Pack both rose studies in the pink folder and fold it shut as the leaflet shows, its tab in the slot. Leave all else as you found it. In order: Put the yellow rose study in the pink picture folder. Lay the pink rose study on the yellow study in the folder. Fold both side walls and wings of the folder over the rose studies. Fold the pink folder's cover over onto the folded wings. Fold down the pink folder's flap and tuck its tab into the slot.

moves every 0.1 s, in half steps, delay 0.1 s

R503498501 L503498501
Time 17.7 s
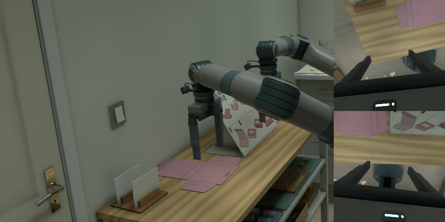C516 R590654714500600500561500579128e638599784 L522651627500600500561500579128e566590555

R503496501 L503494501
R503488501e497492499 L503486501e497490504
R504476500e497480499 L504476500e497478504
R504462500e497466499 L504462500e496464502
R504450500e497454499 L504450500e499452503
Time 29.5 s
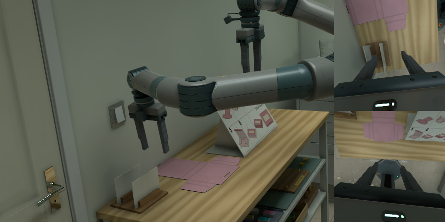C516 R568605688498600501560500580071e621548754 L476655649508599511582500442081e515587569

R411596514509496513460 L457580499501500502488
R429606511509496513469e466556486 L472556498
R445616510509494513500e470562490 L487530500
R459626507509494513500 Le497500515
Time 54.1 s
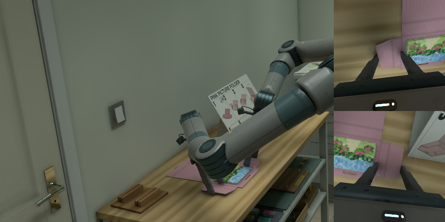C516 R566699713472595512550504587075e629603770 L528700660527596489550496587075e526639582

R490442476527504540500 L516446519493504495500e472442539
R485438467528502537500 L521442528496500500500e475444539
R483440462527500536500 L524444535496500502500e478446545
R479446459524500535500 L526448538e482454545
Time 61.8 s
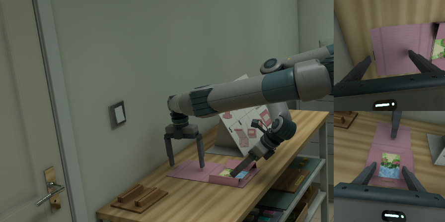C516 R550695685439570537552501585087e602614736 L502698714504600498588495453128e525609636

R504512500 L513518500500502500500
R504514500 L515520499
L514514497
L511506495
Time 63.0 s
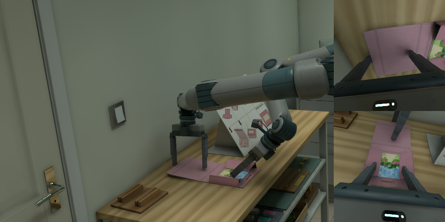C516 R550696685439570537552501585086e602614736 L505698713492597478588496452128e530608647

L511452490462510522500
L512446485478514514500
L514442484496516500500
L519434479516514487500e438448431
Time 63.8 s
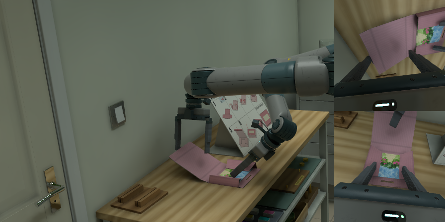C516 R550696685439570537552501585087e602614736 L510679709488597478582497443128e526596644

L589406455536490470500
L594416448529490481500
L594428443516492492460e475468412
Re505508506 L585440446508494498460
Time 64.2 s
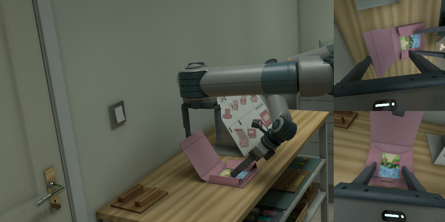C516 R550696684439570537552501585087e603614736 L523665702501600498584498446128e517590621

L573452454503496501460
L551472467500498500460
L528488484500500500460
L512504494499500498460
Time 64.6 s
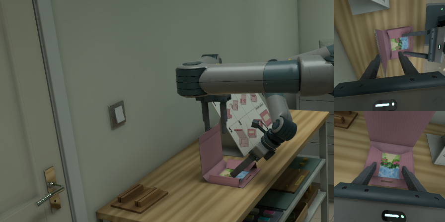C516 R550696684439570537552501585087e603615736 L534657695499600501585501448049e515585612

L505512497499500498465
L502512499
hold
hold
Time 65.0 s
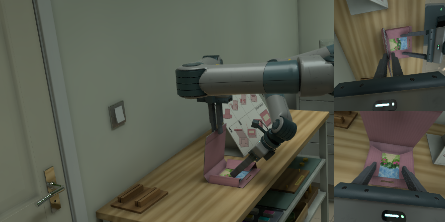C516 R550696684439570537552501585087e603615736 L535659694500600500585500448014e515585612

L502500499500500500486
hold
hold
hold
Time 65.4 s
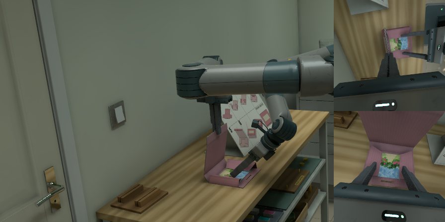C516 R550696684439570537552501585087e603615736 L535659694500600501585501448002e514586612

L488500508506500512500
L475500517515500526500
L463502523523500537500
L459506525526500543500
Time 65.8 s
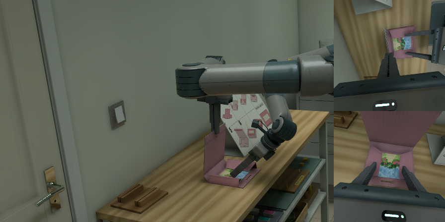C516 R550696684439570537552501585087e603615736 L532659696492599505585510448002e514585611

L457510526527500545500
Re503506501 L455514527527500545500e499510498
L455518527527500545500
L455522527527500545500
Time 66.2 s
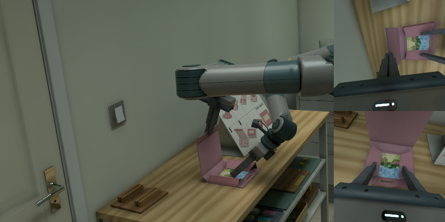C516 R550696684439570537552501585086e603615736 L525660700468593520579537452002e514586609

L457528526527500545500
L459532525527500545500
L460536523527500545500
L463534521524500539528
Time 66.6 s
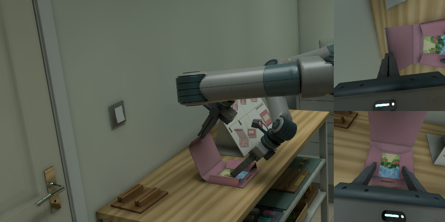C516 R550696684439570537552501585086e603615736 L518664705446578533566563459002e514591610

L475512513509500518500
L486482507493500490500
L476458514481500471500
L455450527476500461489
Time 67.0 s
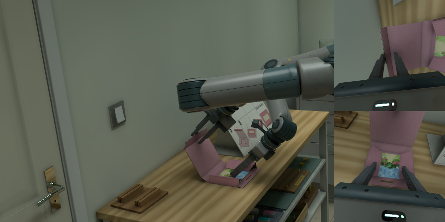C516 R550696684439570537552501585087e603615736 L514666707440572536561570462030e515597611

Re503506501 L431468546474500457500e504440529
L415494559473500455500
L417536558473500455500
L431572549475500455500
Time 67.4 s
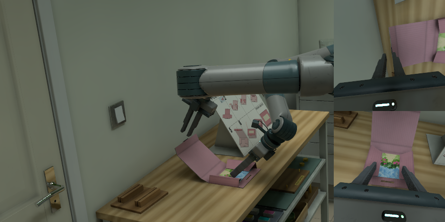C516 R550696684439570537552501585086e603615736 L502662713459588524575547453020e515587614

L463602525475500455500
L499612503474500457500
L540580477474500457500
L569536458472500458520
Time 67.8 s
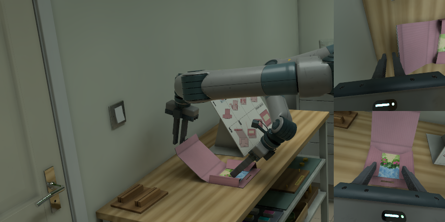C516 R550696685439570537552501585086e603615736 L496677718484598510584519448020e519594627

L584496449474500457500e508506516
L594486441471500456539e507500519
L594496441470500455500
L590516443470500455540
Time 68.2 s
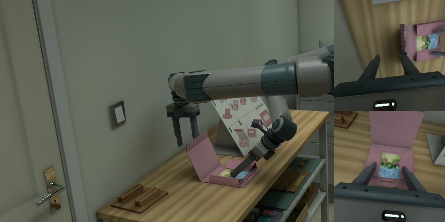C516 R550696684439570537552501585087e603615736 L508675711508600496585491448068e520595631

R501512502 L575534453471500456500
L562544459472500458500
R503518501 L561544460472500458500
R503522501 L564542458472500458500
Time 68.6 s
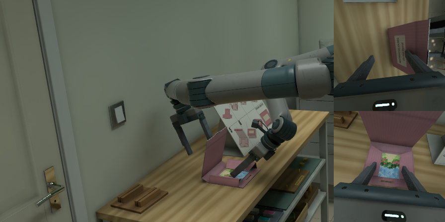C516 R550696684439570537552501585086e603615736 L520680703533592480578461452104e523601636

R503524501 L566546458472500458500
L564548458473500460500
L561534462480500470500
L558512464488500481500e500528487
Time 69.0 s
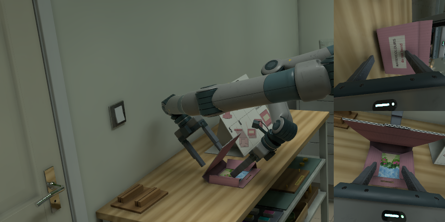C516 R550696685438569537552501585085e603616736 L530687697554577467566437460104e530612645

L553492467e475506459
L546484468e468494451
L539486471499500498500
L537490475498500496500
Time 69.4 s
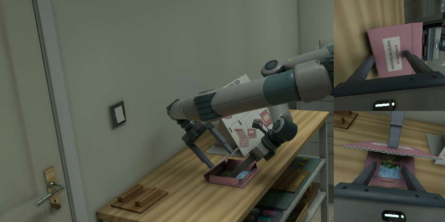C516 R550696685438569537552501585085e603616736 L538687692558574465563432461106e528615640

L530496480
hold
hold
hold
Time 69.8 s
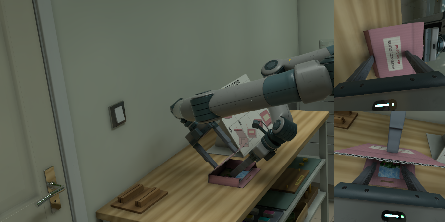C516 R550696685438569537552502585085e603616736 L541686690558574465563433461107e525614635

hold
R504512500499500494460 L504502496496500497500
R508504498499500494460 L499502498498500501500
R512500494500500496460 L494504501502500504500
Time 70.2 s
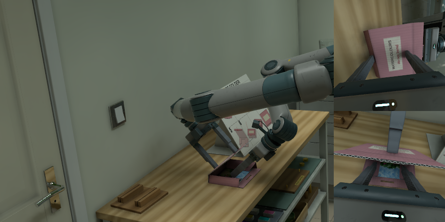C516 R551696684439570537552501585069e603616736 L541686690557574465563433461105e525614634

R516492492500500496460 L489506505507500510500
R541490475494500488460 L492508506511500517500
R565496460486500476540 L501510502514500524500
R584496449481500467540 L505514497519500533500
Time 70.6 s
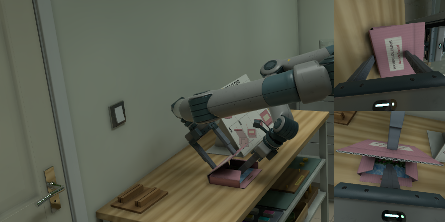C516 R554696682442573535552500585000e603615736 L539687691553578468567438459105e524613633

R592492447476500461540 L509516495523500537500
R581472452475500459533 L509518495525500541500e474476439
R562454464475500459500 L509520495528500542500e476478440
R531444482479500468500 L509520495527500540500e481480449
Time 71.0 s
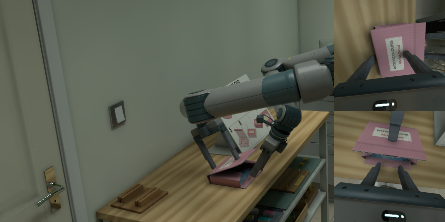C516 R567694674459588525552500585060e604615738 L540690690535591478578459453105e520610623

R502448499486500478500 L510518497525500537500
R479468515492500488500 L506512499518500527500
R466490522
R474502520
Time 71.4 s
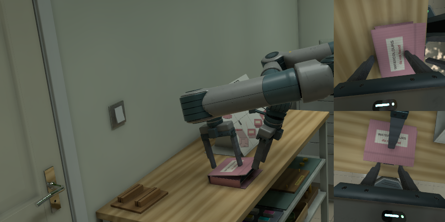C516 R568687674470594518552500585060e605608742 L541693690516598490584481449105e517607615

R484502513 L503502501
hold
L504500500501500502500
hold
